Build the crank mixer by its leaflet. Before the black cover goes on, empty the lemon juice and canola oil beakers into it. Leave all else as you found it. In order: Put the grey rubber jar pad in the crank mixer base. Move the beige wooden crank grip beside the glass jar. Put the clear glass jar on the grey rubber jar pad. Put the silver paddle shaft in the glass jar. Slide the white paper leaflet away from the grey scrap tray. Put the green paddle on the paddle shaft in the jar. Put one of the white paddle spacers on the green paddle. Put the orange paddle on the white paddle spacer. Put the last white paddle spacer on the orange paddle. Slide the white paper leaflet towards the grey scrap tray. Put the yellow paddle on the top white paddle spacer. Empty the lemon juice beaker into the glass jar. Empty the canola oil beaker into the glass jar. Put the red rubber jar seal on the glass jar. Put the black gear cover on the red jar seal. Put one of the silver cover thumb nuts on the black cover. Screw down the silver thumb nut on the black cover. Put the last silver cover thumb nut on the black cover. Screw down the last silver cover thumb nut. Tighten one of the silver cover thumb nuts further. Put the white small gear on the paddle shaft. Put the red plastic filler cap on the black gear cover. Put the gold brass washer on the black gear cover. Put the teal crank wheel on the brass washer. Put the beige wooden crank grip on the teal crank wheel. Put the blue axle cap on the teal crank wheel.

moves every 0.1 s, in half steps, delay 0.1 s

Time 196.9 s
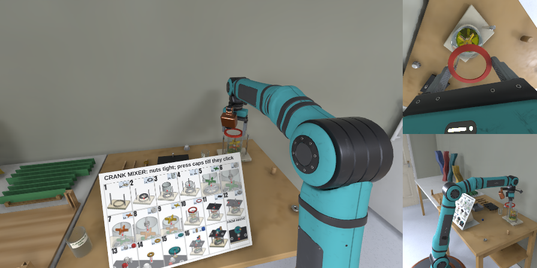C528 R541608457500600499588500453094

R514536522
R507522510
hold
R502500499
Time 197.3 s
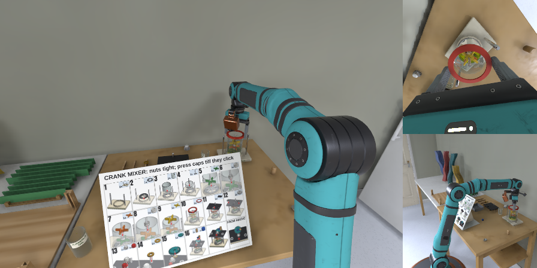C528 R545614463500600500588500453094

hold
hold
hold
hold
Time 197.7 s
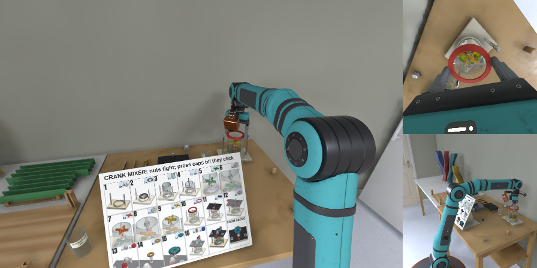C528 R545615463500600500588500453094

hold
hold
hold
hold
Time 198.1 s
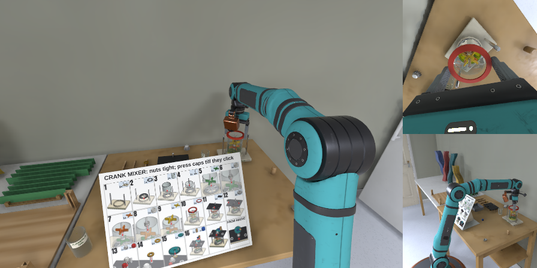C528 R545614463500600500588500453094

hold
hold
hold
hold
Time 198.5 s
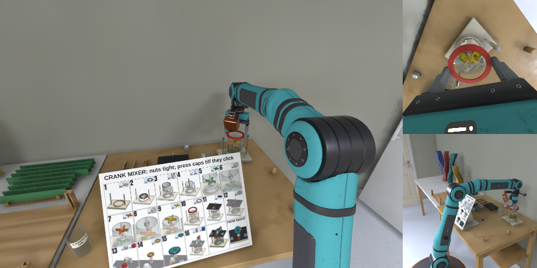C528 R545614463500600500588500453094

hold
hold
hold
R501512497
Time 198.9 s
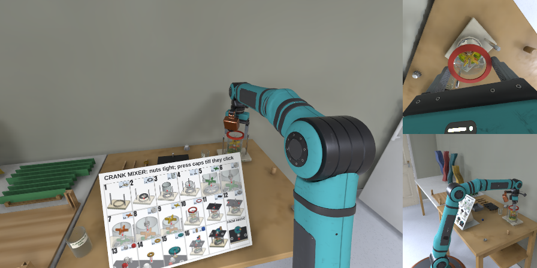C528 R545614463500600500588500453094

R499526498
R499534498
R500532500
R501522497
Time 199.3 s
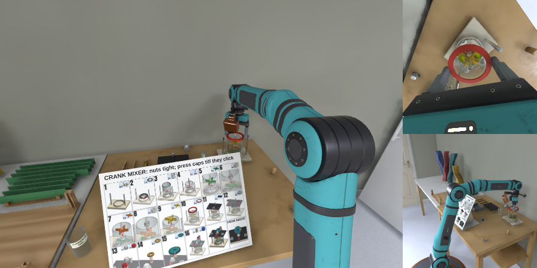C528 R544618463500600500588500453094

hold
hold
hold
R502498499
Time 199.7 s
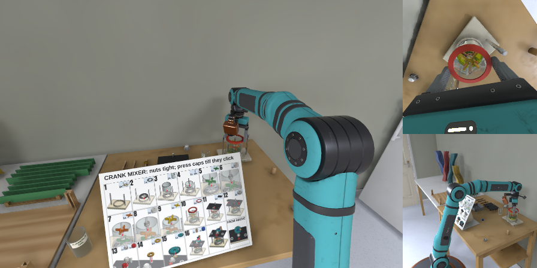C528 R544621463500600500588500453094

hold
hold
hold
hold
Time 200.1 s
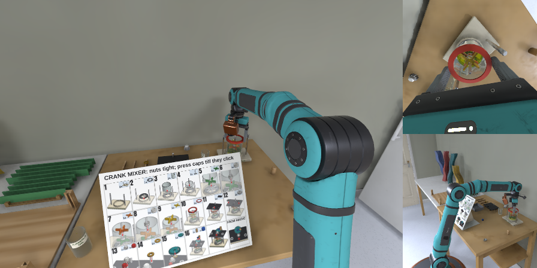C528 R544621463500600500588500453094

hold
hold
R501498497500502500514
R501498497500502500510
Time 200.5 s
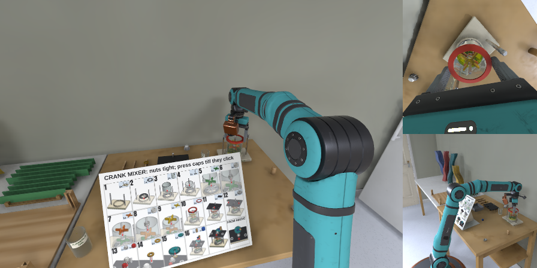C528 R544621463500600500588500453094

hold
hold
hold
hold
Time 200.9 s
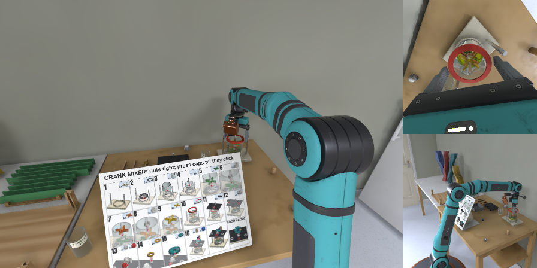C528 R544621463500600500588500452104

hold
hold
R502472499
R502446499
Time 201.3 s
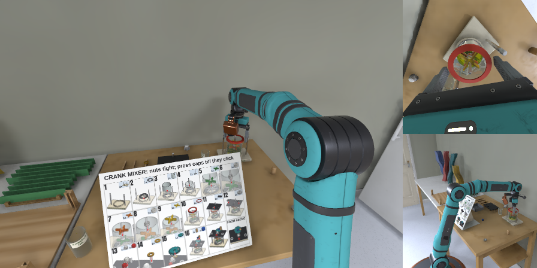C528 R544621463500600500588500452104

R497424499500502500500
R491418496500508500500
R468428495500526500500
R445442492500548500500
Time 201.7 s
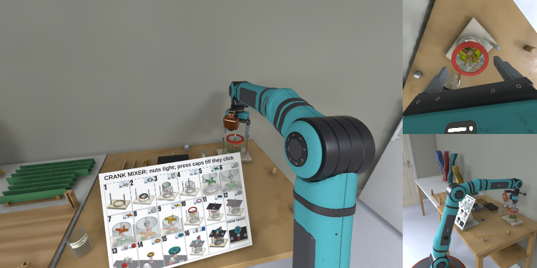C528 R544612463500600500587500451104

R418460491500570500500
R400478489500588500460
R388492488501598502460
R384504487501602501460
